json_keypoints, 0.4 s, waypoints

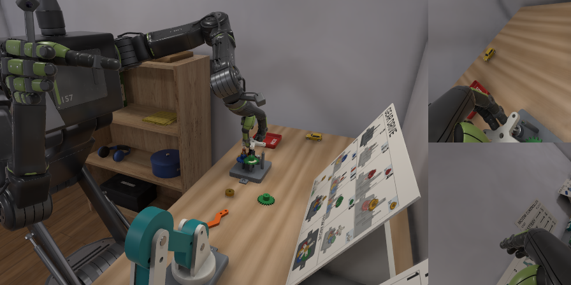R 538 -248 428, 95 32 -2, 32 -92 23, 96, tips 15 -12 123, 21 106 124, 4 106 125, -13 107 122, -28 104 102. L 510 277 110, 1 1 -100, -22 -98 -1, 30, tips 15 -24 124, 24 -69 125, 6 -69 125, -10 -40 59, -21 -39 54. Base. Camera 878 -458 491, -52 74 -43, 82 57 -1
{"right": {"points": [424.1, -286.0, 430.9, 519.5, -194.4, 414.7, 556.1, -301.1, 441.6], "thumb": [15.0, -12.0, 123.1], "index": [21.1, 105.7, 124.2], "middle": [3.9, 106.2, 125.3], "ring": [-12.5, 106.7, 121.6], "little": [-28.1, 104.4, 102.2]}, "left": {"points": [509.0, 276.2, 229.6, 504.3, 252.7, 109.4, 515.0, 301.1, 109.8], "thumb": [15.4, -24.1, 124.0], "index": [23.9, -68.5, 125.1], "middle": [6.2, -68.7, 125.0], "ring": [-9.5, -40.2, 58.9], "little": [-21.0, -39.5, 53.6]}, "base": [0.0, 0.0, 0.000]}

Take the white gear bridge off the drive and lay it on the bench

{"right": {"points": [424.2, -286.1, 430.7, 519.6, -194.4, 414.7, 556.2, -301.1, 441.5]}, "left": {"points": [509.8, 276.3, 236.8, 506.5, 260.0, 116.7, 514.0, 294.1, 116.9], "thumb": [16.7, -32.2, 122.3], "index": [23.5, -63.6, 124.2], "middle": [6.4, -63.8, 123.1], "ring": [-10.5, -41.7, 56.2], "little": [-21.1, -40.7, 52.0]}, "base": [-0.1, 0.0, 0.000]}
